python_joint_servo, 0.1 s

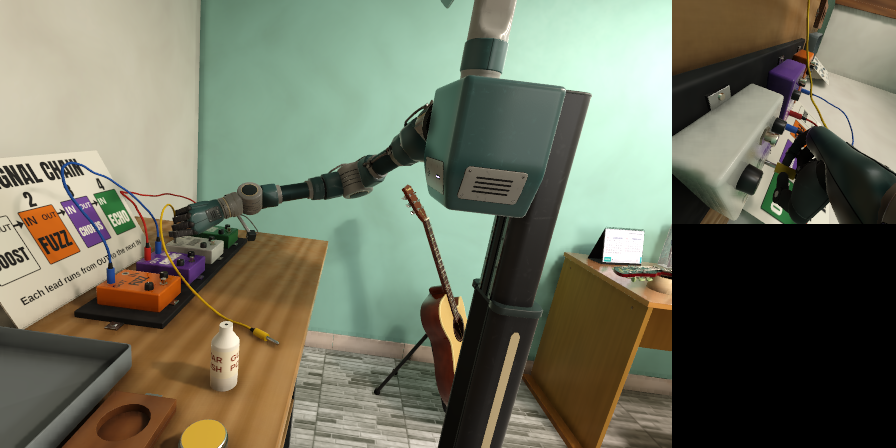R joints 41 45 -55 76 116 -15 -137, 706 -195 84, 92 -5 -39, 4 100 -3, 2, tips 17 35 107, 18 58 108, 6 45 63, -10 43 56, -22 42 51. Torso joints 751. Base. Camera 290 716 399, -1 -97 -26, -99 -2 12
arm.servo_j([0.716, 0.790, -0.964, 1.327, 2.022, -0.260, -2.397])
arm.gripper.move(0.002)
arm.move_thumb(0.017, 0.035, 0.107)
arm.move_index(0.018, 0.058, 0.108)
arm.move_middle(0.006, 0.045, 0.063)
arm.move_ring(-0.010, 0.043, 0.056)
arm.move_little(-0.022, 0.042, 0.051)
torso.move(0.751)
base.move(0.000, 0.000, 0.000)

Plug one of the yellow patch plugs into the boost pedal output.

arm.servo_j([0.734, 0.799, -1.000, 1.328, 2.063, -0.245, -2.419])
arm.move_thumb(0.018, 0.034, 0.107)
arm.move_index(0.018, 0.059, 0.108)
arm.move_middle(0.007, 0.044, 0.063)
arm.move_ring(-0.010, 0.042, 0.056)
